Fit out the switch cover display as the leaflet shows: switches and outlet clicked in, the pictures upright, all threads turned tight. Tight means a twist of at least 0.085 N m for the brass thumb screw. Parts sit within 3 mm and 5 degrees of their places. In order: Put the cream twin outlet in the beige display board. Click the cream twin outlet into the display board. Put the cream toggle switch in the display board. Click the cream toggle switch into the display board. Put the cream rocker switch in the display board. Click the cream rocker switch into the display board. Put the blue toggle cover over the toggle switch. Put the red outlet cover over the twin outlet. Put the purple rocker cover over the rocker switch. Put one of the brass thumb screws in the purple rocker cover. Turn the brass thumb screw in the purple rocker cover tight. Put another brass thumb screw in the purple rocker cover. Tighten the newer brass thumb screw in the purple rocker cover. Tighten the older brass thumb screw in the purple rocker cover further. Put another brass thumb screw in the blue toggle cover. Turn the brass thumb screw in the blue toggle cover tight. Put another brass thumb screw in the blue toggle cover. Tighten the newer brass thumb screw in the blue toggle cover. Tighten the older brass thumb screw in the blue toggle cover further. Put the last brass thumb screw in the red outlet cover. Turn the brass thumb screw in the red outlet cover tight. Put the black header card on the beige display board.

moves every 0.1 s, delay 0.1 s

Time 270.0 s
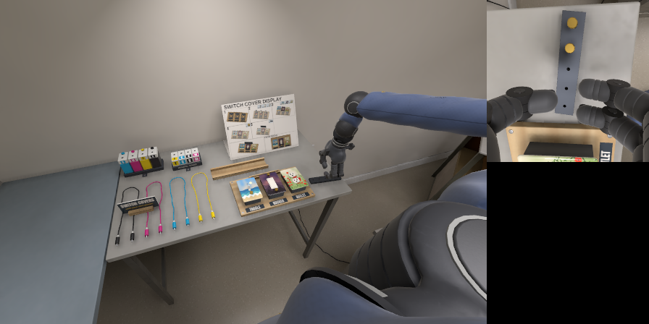C544 R599679419502600508520507402019t500478658i515520660m485520660e664560333 E468543

R518512505495502501500
R512514503497501500500
R507511501
R503505500
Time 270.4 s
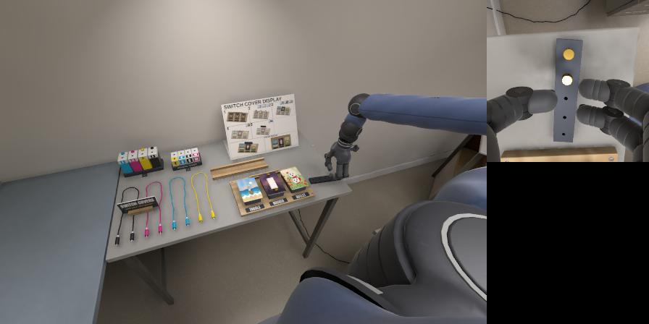C544 R606686421500600500518500402019t500478659i515520660m485520660e662559336 E468543

R500500499
hold
hold
hold
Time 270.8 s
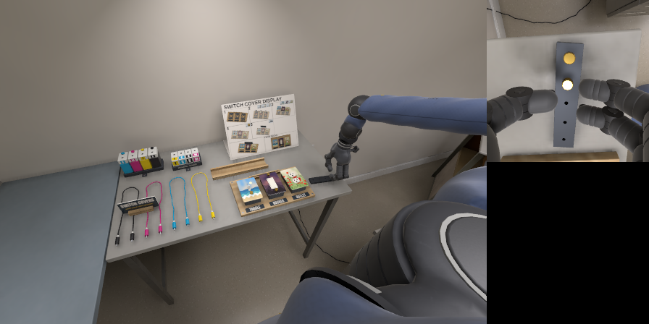C544 R607687421500600500518500402019t500478658i515520660m485520660e661559337 E468543

R499505499
R498512499499501500500
R499514498
R499511499
R500505498
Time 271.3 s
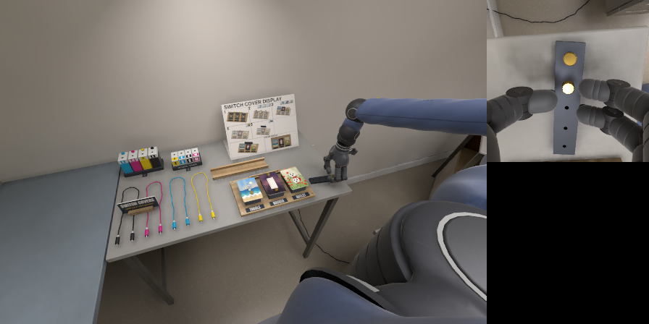C544 R606691421500600499517499401019t500478659i515520660m485520660e660560339 E468543

hold
hold
R499498499
hold
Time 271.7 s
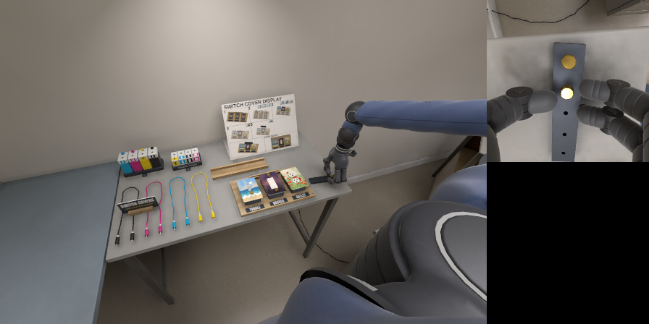C544 R607693421500600499517499401019t500478659i515520660m485520660e660560339 E468543

R499499499
Rt500505500i500495500m500495500
hold
Rt500505500i500495500m500495500
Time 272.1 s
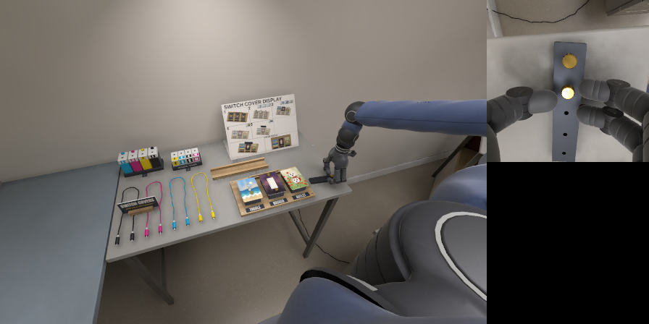C544 R606693421500600499517499401018t500479659i515519660m485520660e660560339 E468543

Rt500504500i500494500m500495500
Rt500503500i500495500m500495500
Rt500499500i500498500m500495500
Rt500498500i500500499m500495500
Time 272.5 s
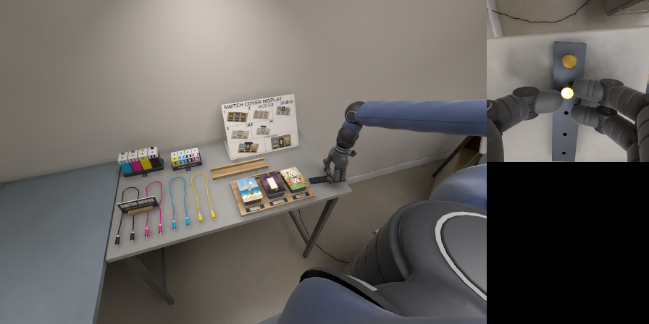C544 R606693421500600499517499401007t500484659i515513661m485513660e660560339 E468543

Rt500500499i500498499m500498500
Rt500503499i500497499m500499499
Rt500505498i500496498m500499498
hold
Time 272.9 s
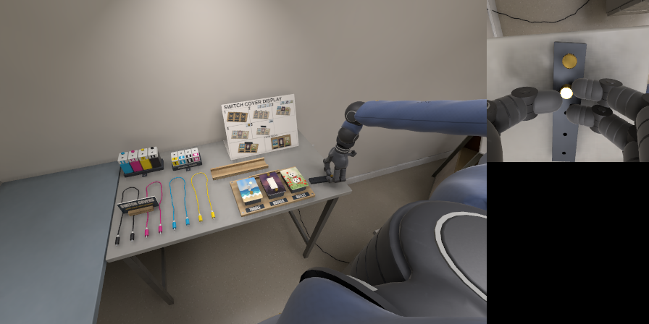C544 R606693421500600499517499401005t500483658i515513660m485509660e660560339 E468543

Ri500496498m500499499
hold
Ri500495498
hold
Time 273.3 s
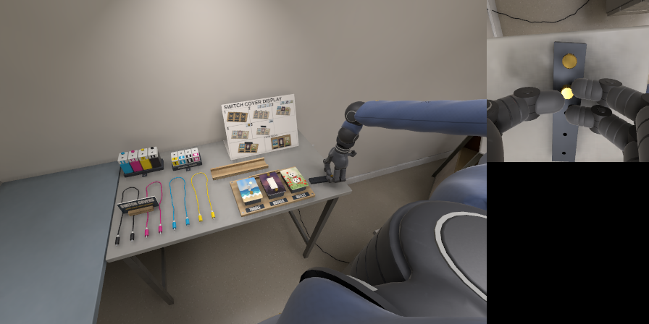C544 R606693421500600499517499401003t500485658i515513660m485508659e660560339 E468543

hold
R500493499
R499487499
R497480498501501500500
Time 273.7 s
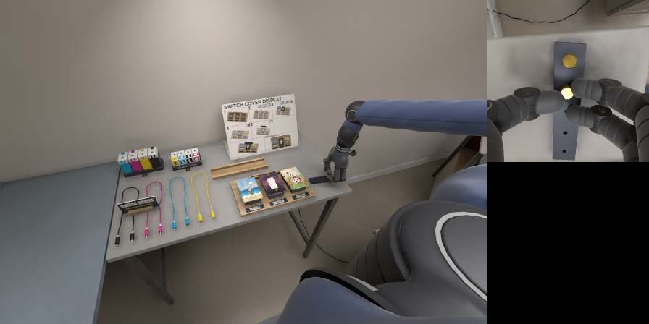C544 R607692421500600500517500401003t500485658i515513661m485508659e660560339 E468543

R493475497502502500500
R486476495504504500500
R478480493506506499500
R467479493509508499500
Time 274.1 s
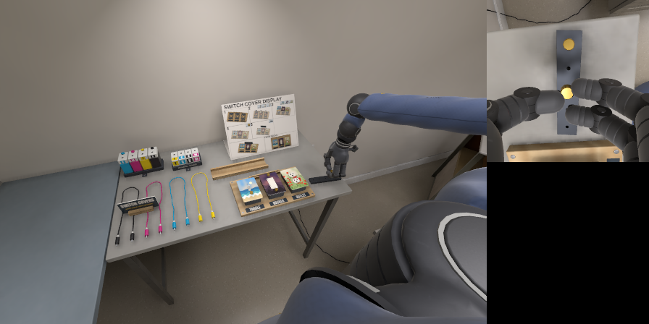C544 R602683420500600504512504401003t500485658i515512661m485508659e662559335 E468543

R458476492512511499500
R452476490513513500500
R449477489512514501500
R447481489509514503500
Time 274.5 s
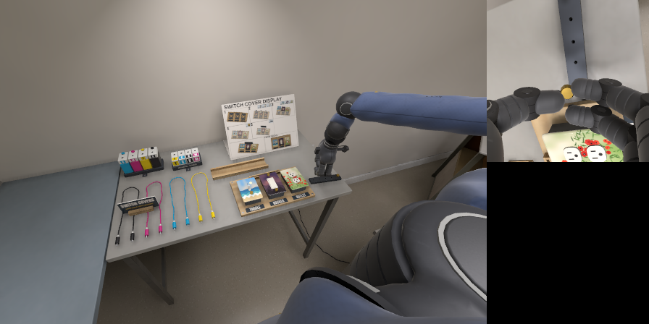C544 R584673418504598522496522402003t500485658i515512661m485508659e663559335 E468543

R445485489507514505500
R444490489505515506500
R442493489503515507500
R441496489500515508500
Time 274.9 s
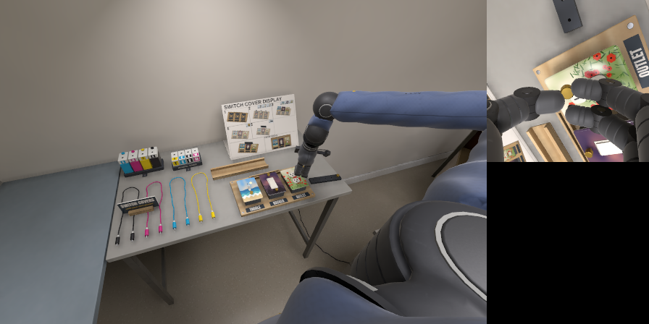C544 R560668414503595531473530409003t500485658i515512661m485508659e655558346 E468543

R442498489498515508500
R443500489496515507500
R443501490493515506500
R444502491490515505500
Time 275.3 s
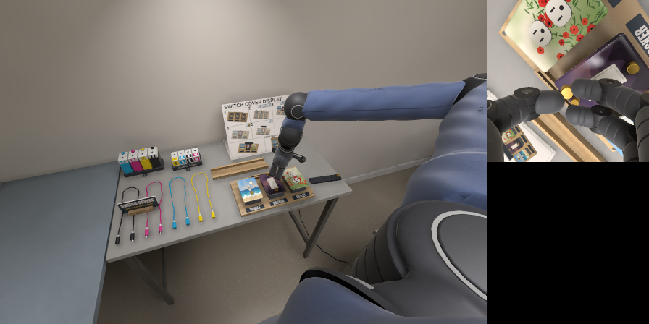C544 R535668410499596527450523417003t500485658i515512661m485508659e640559363 E468543

R445502492489514504500
R450503492488513502500
R456503492487512501500
R466503494490510500500
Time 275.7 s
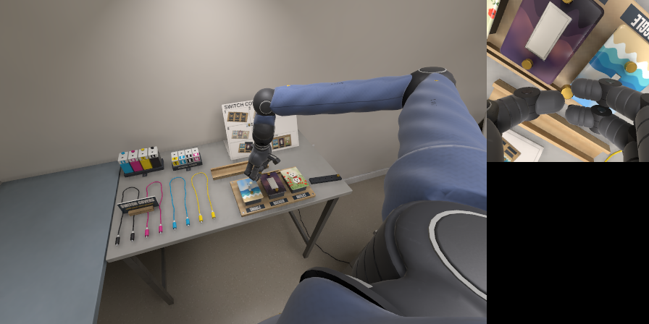C544 R513670406499599511433508427003t500485658i515512661m485508659e619561379 E468543

R475504495493507500500
R484507496495504500500
R489510497496503501500
R494508498
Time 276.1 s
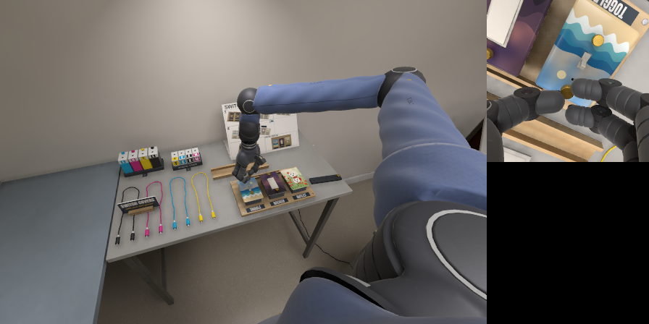C544 R503673404500600501426500433003t500485658i515512661m485508659e607563386 E468543

Re490465505
Re492464505
Re492464505
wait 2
R499503498501500499500
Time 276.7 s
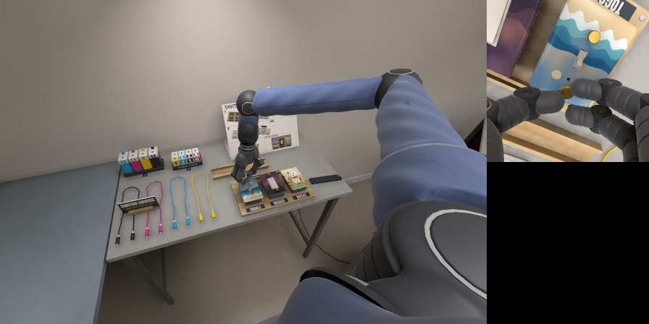C544 R502675404499600499425499434003t500485658i515512661m485508659e605565386 E468543

R498508498e494497503
R498509498e494494503
R500506498e498496501
R501504498e500497500
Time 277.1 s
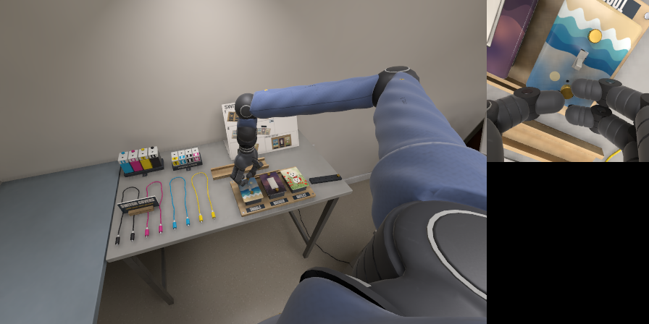C544 R502678404500600500425500434003t500485658i515512661m485508659e603563387 E468543

R501504498e498495501
R500502499e498495501
R499502499e498496501
hold
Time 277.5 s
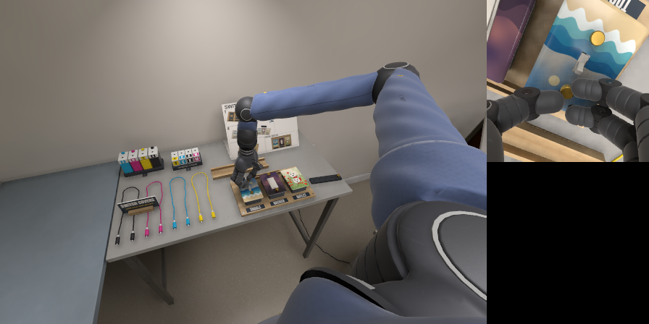C544 R502680404500600500425500434003t500485658i515512661m485508659e602561388 E468543

R500500499
R500500499
hold
hold
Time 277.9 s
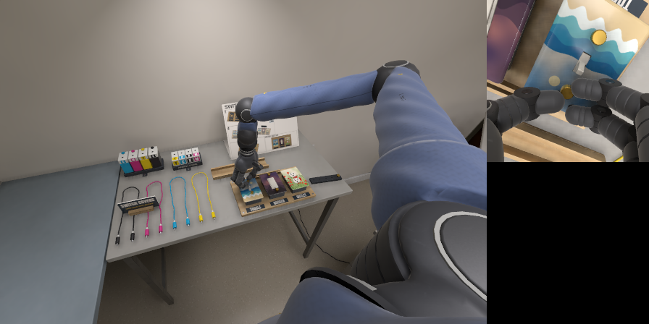C544 R502681404500600500425500434003t500485658i515512661m485508659e602560388 E468543

R499500498
hold
R500500499
hold
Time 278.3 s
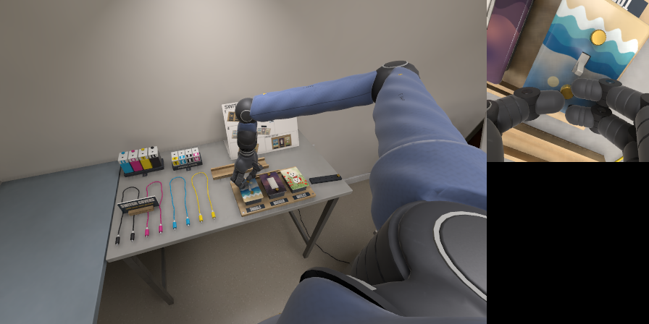C544 R502681404500600500425500434003t500485658i515512661m485508659e602560388 E468543

hold
Ri500494497m500499500
R500499499500503500500t500504499i500493496m500498499
R501499499500520500500
R502499500500539500500
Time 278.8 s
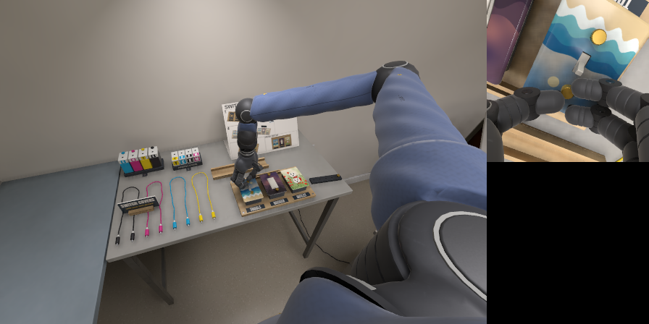C544 R502682404500600500424500435002t500485658i515512661m485508658e602561388 E468543

R503499500500547500500i500493496m500499500e504504498
R503499500500549500500
R503499499500549500500
R503498499500549500500e506506497
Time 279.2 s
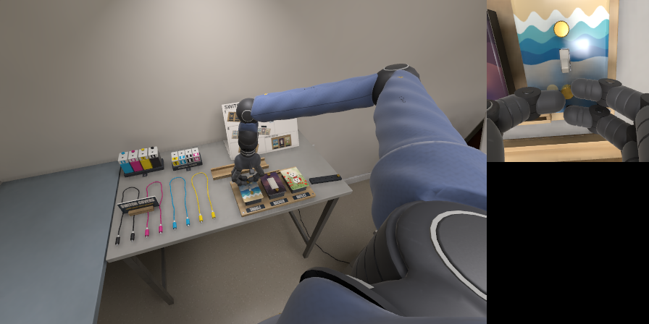C544 R503682405500600500400500494001t500486658i515512660m485506658e603563387 E468543

R503498498500549500500
R503499498500549500500e504502498
R502499498500543500500
R501498498500524500500
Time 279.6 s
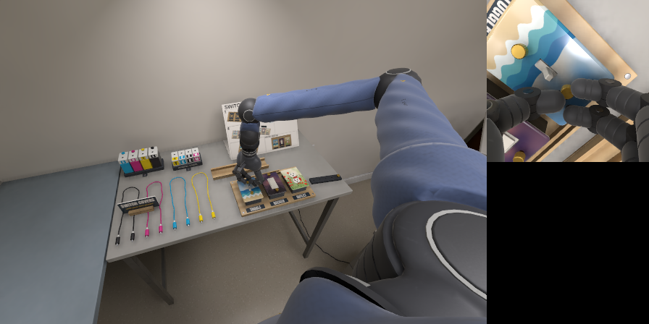C544 R505682404501600500422500563001t500486658i515512660m485506658e605564386 E468543

hold
R499499499500501500500
hold
hold
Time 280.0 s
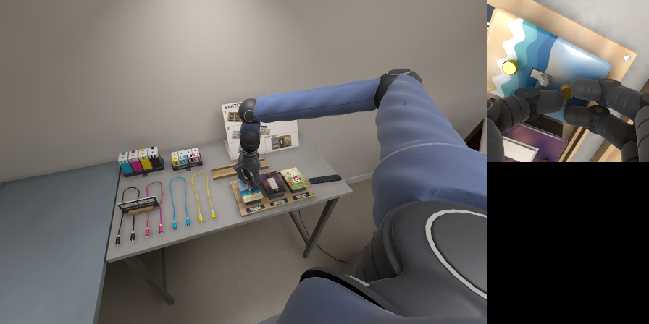C544 R505682404501600500438500578001t500485658i515512660m485506658e605565386 E468543

R500498498500500500500t500503499i500496498
R500497498500499500500t500501500i500499500e499491501
R499497499500486500500t500499500i500501500m500501500e497488502
R498497500501471500500t500497500i500502499m500503500
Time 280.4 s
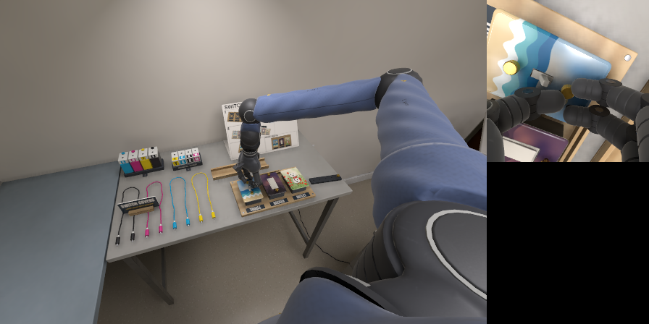C544 R505682404501600500437500578001t500486659i515513661m485506658e605563386 E468543

R497498500501462500500t500496499i500503499m500504500e499494501
R497499500500457500500t500496499i500503499m500505500
R497498500500455500500t500498500m500503500
R496498499500453500500m500506501e496495502
